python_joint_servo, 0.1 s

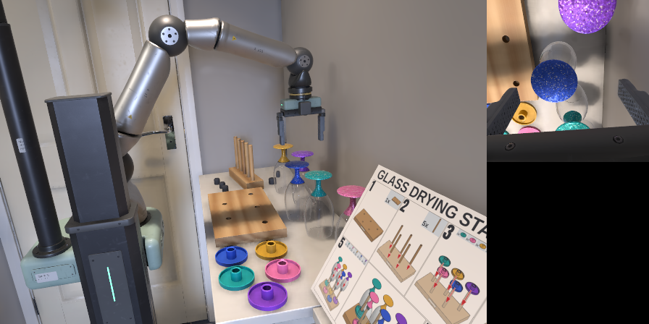R joints 94 26 8 85 -4 70 -85, 57 -549 247, 0 0 -100, 0 -100 0, 110. Torso joints 482. Base. Camera -923 -211 489, 95 -15 -28, -18 -98 -8
arm.servo_j([1.639, 0.448, 0.140, 1.476, -0.066, 1.222, -1.490])
arm.gripper.move(0.110)
torso.move(0.482)
base.move(0.000, 0.000, 0.000)

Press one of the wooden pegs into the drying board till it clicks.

pass
